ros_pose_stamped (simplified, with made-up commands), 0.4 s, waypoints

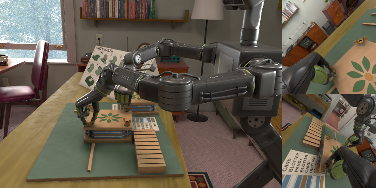R 487 -82 97, 1 -1 -100, 29 96 -1, 4, tips 12 33 124, 16 60 125, 7 44 69, -10 41 61, -22 40 56. L 632 77 98, 0 3 -100, -99 13 0, 4, tips 23 -34 124, 15 -62 126, 7 -43 68, -10 -41 60, -21 -40 55. Base. Camera 447 991 508, -2 -95 -31, -100 1 2
right_pose: {position: {x: 0.4873, y: -0.0818, z: 0.0972}, orientation: {x: 0.147, y: 0.989, z: -0.005, w: 0.004}}
right_gripper: {position: 0.0038}
right_thumb: {thumb_x: 0.0121, thumb_y: 0.0330, thumb_z: 0.1240}
right_index: {index_x: 0.0162, index_y: 0.0597, index_z: 0.1254}
right_middle: {middle_x: 0.0068, middle_y: 0.0439, middle_z: 0.0691}
right_ring: {ring_x: -0.0102, ring_y: 0.0412, ring_z: 0.0614}
right_little: {little_x: -0.0216, little_y: 0.0399, little_z: 0.0556}
left_pose: {position: {x: 0.6317, y: 0.0767, z: 0.0981}, orientation: {x: -0.658, y: 0.753, z: 0.013, w: 0.011}}
left_gripper: {position: 0.0038}
left_thumb: {thumb_x: 0.0231, thumb_y: -0.0337, thumb_z: 0.1241}
left_index: {index_x: 0.0153, index_y: -0.0616, index_z: 0.1259}
left_middle: {middle_x: 0.0067, middle_y: -0.0435, middle_z: 0.0678}
left_ring: {ring_x: -0.0098, ring_y: -0.0412, ring_z: 0.0604}
left_little: {little_x: -0.0212, little_y: -0.0404, little_z: 0.0548}
base: {forward: 0.0000, left: 0.0000, turn_left: 0.000}

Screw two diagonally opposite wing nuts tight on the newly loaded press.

right_pose: {position: {x: 0.4873, y: -0.0818, z: 0.0972}, orientation: {x: 0.254, y: 0.967, z: 0.002, w: 0.000}}
right_gripper: {position: 0.0000}
right_thumb: {thumb_x: 0.0153, thumb_y: 0.0388, thumb_z: 0.1231}
right_index: {index_x: 0.0165, index_y: 0.0548, index_z: 0.1240}
right_middle: {middle_x: 0.0068, middle_y: 0.0439, middle_z: 0.0663}
right_ring: {ring_x: -0.0101, ring_y: 0.0425, ring_z: 0.0578}
right_little: {little_x: -0.0213, little_y: 0.0410, little_z: 0.0531}
left_pose: {position: {x: 0.6314, y: 0.0759, z: 0.0988}, orientation: {x: -0.576, y: 0.817, z: 0.015, w: 0.017}}
left_gripper: {position: 0.0000}
left_thumb: {thumb_x: 0.0162, thumb_y: -0.0403, thumb_z: 0.1225}
left_index: {index_x: 0.0170, index_y: -0.0532, index_z: 0.1229}
left_middle: {middle_x: 0.0066, middle_y: -0.0437, middle_z: 0.0705}
left_ring: {ring_x: -0.0108, ring_y: -0.0406, ring_z: 0.0622}
left_little: {little_x: -0.0214, little_y: -0.0397, little_z: 0.0567}
